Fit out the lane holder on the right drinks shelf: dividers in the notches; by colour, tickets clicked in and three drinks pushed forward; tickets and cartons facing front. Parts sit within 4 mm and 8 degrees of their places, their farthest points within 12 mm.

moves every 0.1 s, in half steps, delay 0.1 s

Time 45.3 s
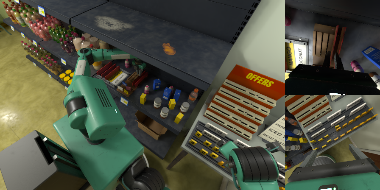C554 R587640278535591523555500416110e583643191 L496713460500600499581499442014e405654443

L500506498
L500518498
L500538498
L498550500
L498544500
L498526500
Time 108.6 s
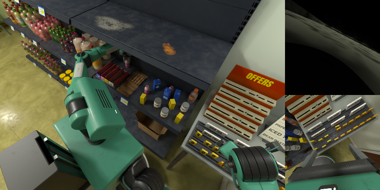C554 R587640278535591523555500416110e583643191 L466715505500600500594500465037e399660442

L491430491
L476426478500504500500
L454436465500506500500
L432458447500510500500
L416478432498514500500
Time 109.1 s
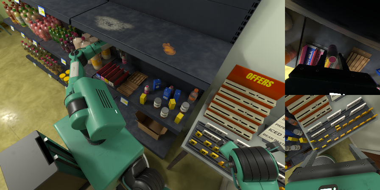C554 R587640278535591523555500416110e583643191 L457701497500600500592500460037e386656438

L405492422498516500500
L403498418498516500500
L403498418498516500500
L407500421498516500500
L418500432498514500500
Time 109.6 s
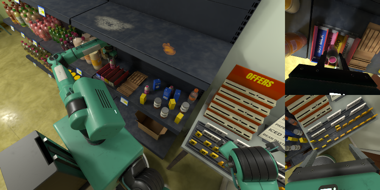C554 R587640278535591523555500416110e583643191 L430700474500600500584500445037e358654423

L436500446498512500500
L460504464
L478510480500504500500
L489508491
hold
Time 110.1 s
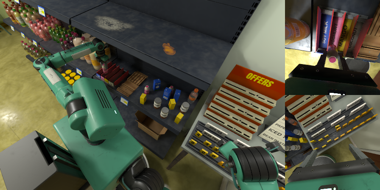C554 R587640278535591523555500416110e584643191 L422701467500600499581500441037e348652414

hold
hold
L502504496
L501512494
L499520494
L498524496
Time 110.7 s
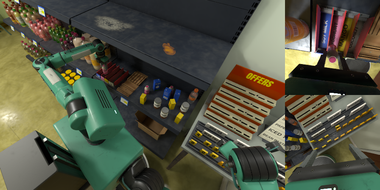C554 R587640278535591523555500416110e584643191 L423705467500600499581500441037e347652414

L496534496
L493544495
L493544493
L493540493
L495526494
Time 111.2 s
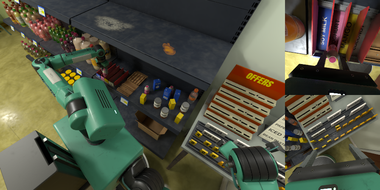C554 R587640278535591523555500416110e584643191 L421715466500600499581500441037e346651413

L498512496
L500502498
hold
hold
L500498500500500500510
L500498500500500500506
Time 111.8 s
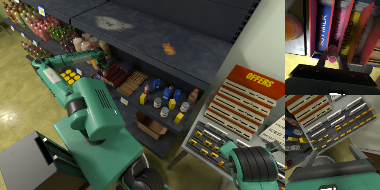C554 R587640278535591523555500416110e584643191 L421717465500600499581500441038e346651413

hold
L498498498
L498494498
L498484498
L500466498
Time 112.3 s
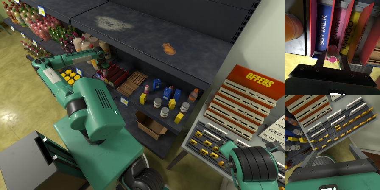C554 R587640278535591523555500416110e584643191 L421716466500600499581500441043e346651413

L500446498
L504440496
L509448493
L527464487500500500509
L548482477
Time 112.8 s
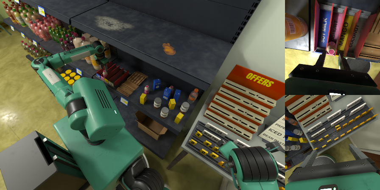C554 R587640278535591523555500416110e584643191 L424703464500600500581500441044e347651414

L573494466
L592498456
Re498500500 L605500449e562508552
L611500446
L613496448
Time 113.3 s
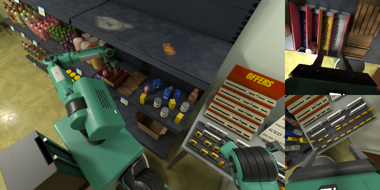C554 R587640278535591523555500416110e584643191 L452703452500600499581500441052e361654426

L615498446
L615498446
L613498446500500498500
L613498446
L613498446e614506534
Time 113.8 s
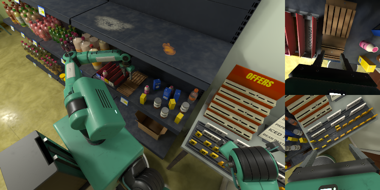C554 R587640278535591523555500416110e583643191 L483703438500600499581500441052e389657439

L613498448e622498527
L609498450
L598498453
L580498461
L555498472
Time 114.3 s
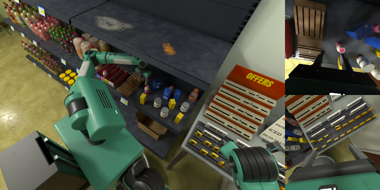C554 R587640278535591523555500416110e584643191 L508703427499600499581500441052e418658444

L532498482
L513498493
L504498498
hold
hold
hold
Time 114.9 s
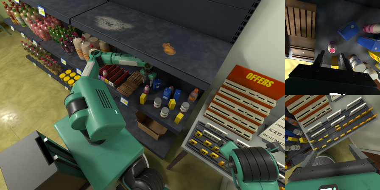C554 R587640278535591523555500416110e583643191 L513703425500600499581500441052e423658444

hold
hold
L496500500
hold
hold
L498498500
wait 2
L498504500
L498514500
L496532500
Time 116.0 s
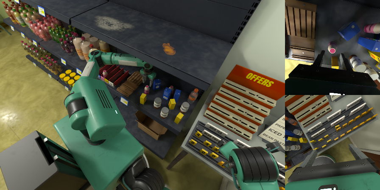C554 R587640278535591523555500416110e583643191 L513705425500600499581499441052e423659444

L496546498
L498552498
L498550498
L498536500e502512498
L498520500e500500500
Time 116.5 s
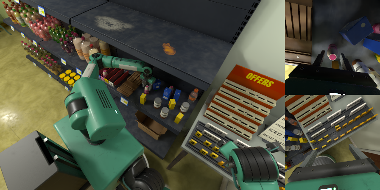C554 R587640278535591523555500416110e583643191 L512717425500600499581500441052e422664443

L498506500e502500500
hold
L500498500
L498500500500500500481
hold
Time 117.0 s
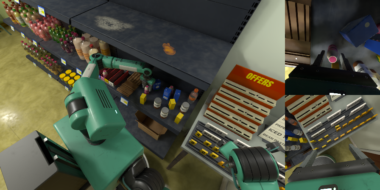C554 R587640278535591523555500416110e583643191 L513718425500600499581500441046e422664443

hold
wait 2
L500498498500500500495
hold
L498498500
hold
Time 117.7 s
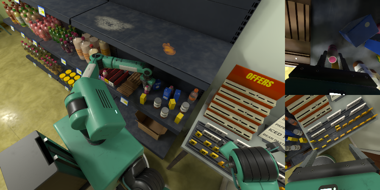C554 R587640278535591523555500416110e583643191 L513718425500600499581500441037e422664443

L498496500
L498488500
L498474500
L494450501
L487430505
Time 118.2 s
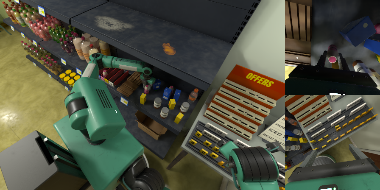C554 R587640278535591523555500416110e583643191 L512715425500600499581500441037e422662443

L470416517
L447414530
L422432546e426466500
Re500498500 L404454559
L394474566
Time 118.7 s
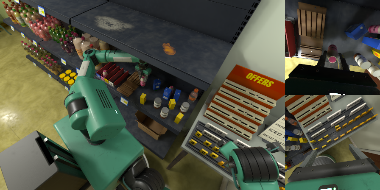C554 R587640278535591523555500416110e584644191 L496694435500600499581499441037e405654443

L391488568
L387502568
L389500568
L389498568
L388498566
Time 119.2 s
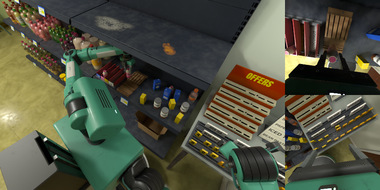C554 R587640278535591523555500416110e583643191 L466693453500600499581499441037e377653435

L388498566
L388498566
L392498566
L400498561
L419498549
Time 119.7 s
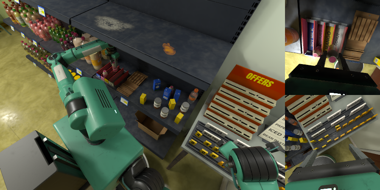C554 R587640278535591523555500416110e583643191 L437693470500600499581499441037e359653424

L441498534
L466500520
L485504510
L494520503
L498534498
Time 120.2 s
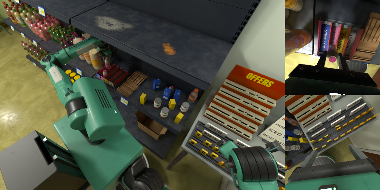C554 R587640278535591523555500416110e583643191 L428695476500600499581500441037e355653421

L498534498
L500524498
L500510498
hold
hold
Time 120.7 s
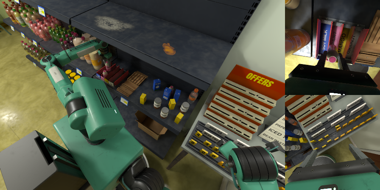C554 R587640278535591523555500416110e583643191 L428701476500600499581500441037e355653421

hold
hold
L502498496
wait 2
L500496498
hold
L500498498
L500504496
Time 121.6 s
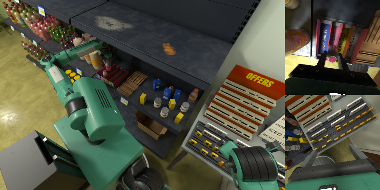C554 R587640278535591523555500416110e583643191 L428701476500600499581500441037e355653421

L497512492
L497518492
L497522494
L495534494
L493544495
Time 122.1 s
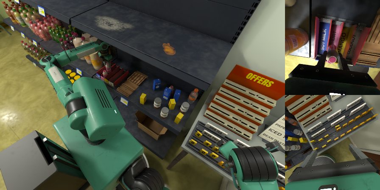C554 R587640278535591523555500416110e583643191 L428706474500600499581500441037e354653420

L495546494
L496538496
L498526496
L498512498
L500504498
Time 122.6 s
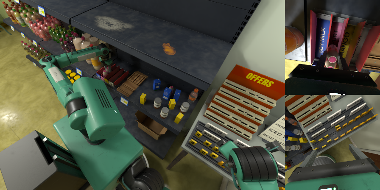C554 R587640278535591523555500416110e583643191 L427717474500600499581500441037e353654419

hold
hold
hold
L498498498500500500510
L498498498500500500506
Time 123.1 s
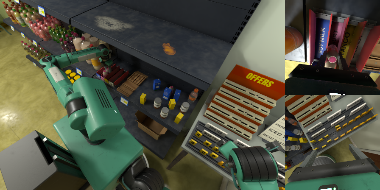C554 R587640278535591523555500416110e583643191 L427717474500600499581500441046e353654419

hold
hold
L500492500
L500482498
L500464498
L500444498
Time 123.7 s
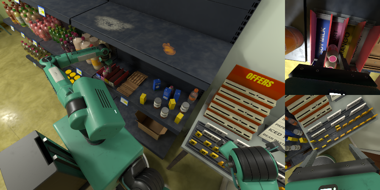C554 R587640278535591523555500416110e583643191 L427715474500600499581500441043e353653419

L504442496
L511456489
L525476473500498500503
L544490457
L564496439500496500500
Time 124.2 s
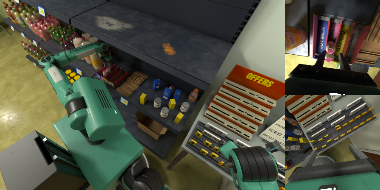C554 R587640278535591522555500416110e583643191 L431704470500600500582500442046e354653420

L580498421500494500500
Re500502500 L589498412500494500500e542502532
L593498410500494498500
L595496409500494498500
L593500408498494500500
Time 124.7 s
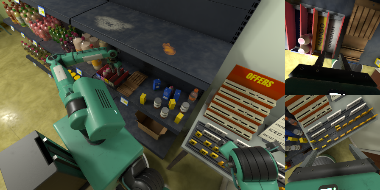C554 R587640278535591523555500416110e583643191 L454704449500600500584500446046e366655429

L593500410500494500500
L593498410500494500500e597504544
L595498409500494498500
L593498410500494498500
L591498410498494498500
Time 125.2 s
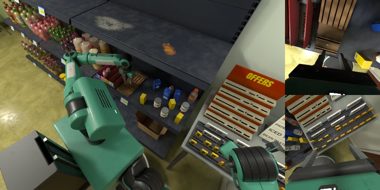C554 R587640278535591523555500416110e583643191 L483704422500600500588500452046e393657440

L591498412498494500500e625504523
L582498419500494500500
L567498433
L547500451500498498500
L527500473
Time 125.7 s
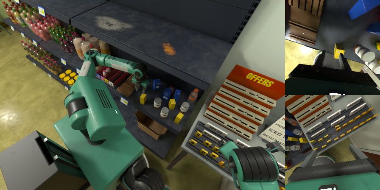C554 R587640278535591523555500416110e583643191 L502704404499600500589501455046e421658444

L513498487
hold
hold
hold
hold
L498500500500498500500
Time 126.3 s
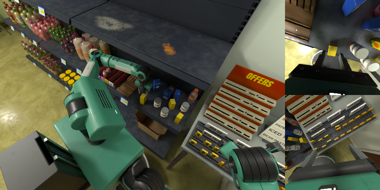C554 R587640278535591523555500416110e583643191 L505704401500600500590500456046e424658444

L496500502
L496500502
hold
hold
L498504498500502500500
L498512498500504500500
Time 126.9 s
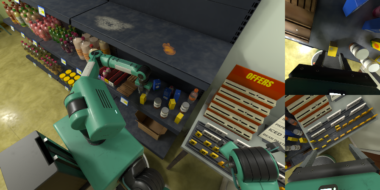C554 R587640278535591523555500416110e583643191 L505704402500600500590500456046e423659444

L498528498
L498540498
L498544498
L498542500
L498530500
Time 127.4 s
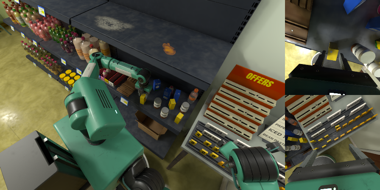C554 R587640278535591523555500416110e583643191 L505714401500600500589500455046e423664443

L498518500
hold
hold
L498498498500500498483
hold
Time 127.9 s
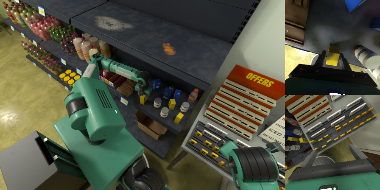C554 R587640278535591523555500416110e583643191 L505717401500600500589500455043e422665443

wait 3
L498498500500500500495
hold
hold
L498490500e500486502
L498476500e502482502
L496452502500502500500
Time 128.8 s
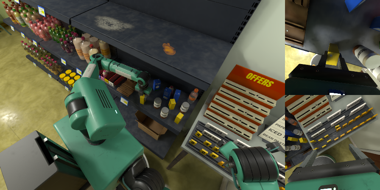C554 R587640278535591523555500416110e583643191 L505716401500600500589500455033e422663443

L489432507500506500500
L474418521500516500500
L455416535500528500500
L435430551500544500500
L418450565500556500500
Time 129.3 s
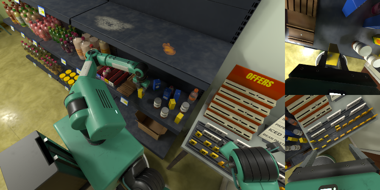C554 R587640278535591523555500416110e583643191 L496696409501600499577499437033e411655444

L405474574500562502500
L402488579500566502500e379492477
L402496579500566500500
L400498581500568500500
L400500581502568500500
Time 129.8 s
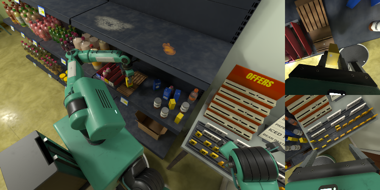C554 R587640278535591523555500416110e583643191 L473692427501600499534498406033e379654436

L402500579502568502500
L402500579500568502500
L404498579500568500500
L405498574502564500500
L415498567502560500500
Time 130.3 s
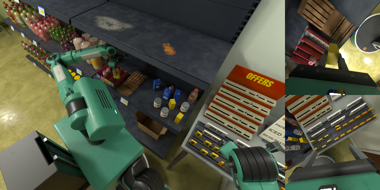C554 R587640278535591523555500416110e583643191 L446693449500600498472498404033e357653422

L433498553502548500500
L452498539502534500500
L472500523502520502500
L487506509500510502500
L496522500500504500500
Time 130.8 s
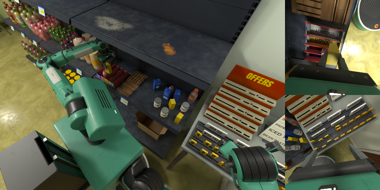C554 R587640278535591523555500416110e583643191 L432693460500600499442499419033e351652418

L500534498
L500532498
L500522498
L500510498
hold
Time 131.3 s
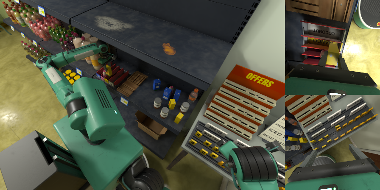C554 R587640278535591523555500416110e583643191 L432701460500600499441499419033e351652417

hold
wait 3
L502496496
hold
hold
hold
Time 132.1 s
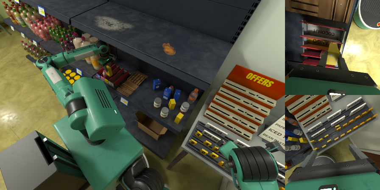C554 R587640278535591523555500416110e583643191 L432701460500600499441499419033e351652417

L498506498
L498514496
L497518494
L498520496
L496534496
L495546494
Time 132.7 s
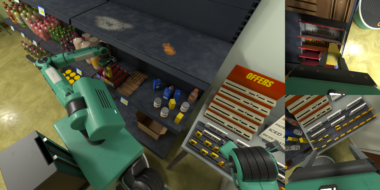C554 R587640278535591523555500416110e583643191 L432706459500600499441499419033e350652416

L495546492
L495538492
L495524494
L498512496
hold
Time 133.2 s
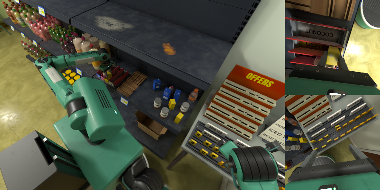C554 R587640278535591523555500416110e583643191 L430716458500600499441499419033e349652416

hold
L500500500500500500510
hold
hold
L498498498
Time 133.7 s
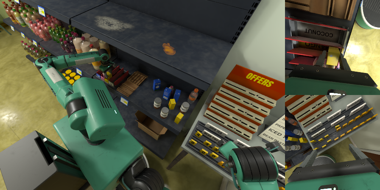C554 R587640278535591523555500416110e583643191 L431717458500600499441499419043e349652416

L498496498
L500488498
L500476498
L498456498
L500442498500500500513
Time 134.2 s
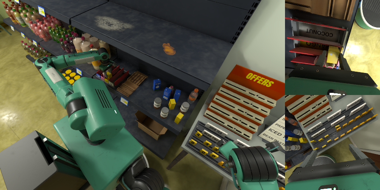C554 R587640278535591523555500416110e583643191 L430710458500600499441499419043e349652415

L507452493
L519470488500498500500
L540484478500492500500
L562494463500488500500
L583498447500486500500e551510545
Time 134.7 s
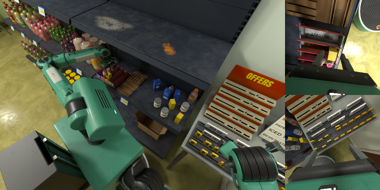C554 R587640278535591523555500416110e583643191 L441704452500600499447499415056e353653419

Re498498498 L598498437500484500500e568508551
L605498432500482500500e578508556
L607498428500480500500
L607498426500480500500
L607498428500480500500
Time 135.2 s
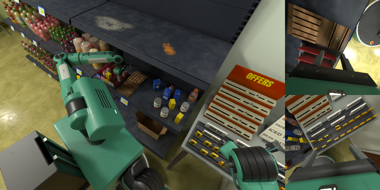C554 R587640278535591523555500416110e583643191 L467704436499600499461499408056e375656434

L607498428500480498500e617506544
L607498426500482498500
L607498428500482498500
L609498430498480498500
L609498432498480500500
